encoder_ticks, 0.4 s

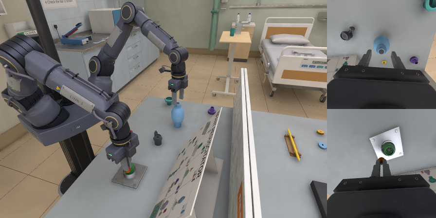R joints -12 54 -2 76 -23 56 21, 568 -112 93, 1 -1 -100, -6 100 -1, 7. L joints 3 34 -5 84 -20 61 6, 522 295 168, 0 0 -100, -6 100 0, 58. Torso joints 533. Base. Camera 967 -387 625, -53 66 -53, 80 60 -3
1914,2660,2030,2912,1787,2685,2286,7,2077,2434,1986,3007,1826,2742,2111,58,533,0,0,2048

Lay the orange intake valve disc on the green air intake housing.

1874,2641,2027,2976,1787,2657,2336,8,2077,2434,1986,3006,1826,2742,2111,58,533,0,0,2048
